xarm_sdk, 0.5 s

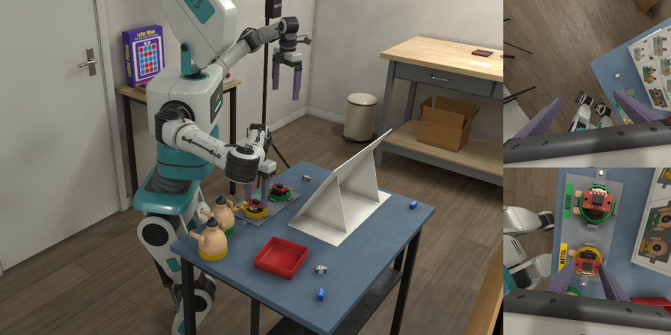R 306 -123 57, 0 0 -100, 87 -49 0, 58. L 360 289 317, 0 0 -100, 64 -77 0, 128. Base. Camera 485 -1594 979, -12 87 -47, 99 14 2
right.set_servo_cartesian([306.0, -123.5, 56.8, 179.9, 0.0, 60.5])
right.set_gripper_position(388)
left.set_servo_cartesian([359.6, 289.3, 316.9, 179.9, 0.0, 39.9])
left.set_gripper_position(850)
base.move(0.0, 0.0, 0.0)

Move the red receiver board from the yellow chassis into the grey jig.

right.set_servo_cartesian([302.9, -90.3, 75.2, 179.9, 0.0, 60.5])
right.set_gripper_position(356)
left.set_servo_cartesian([359.5, 289.2, 316.8, 180.0, 0.0, 39.9])
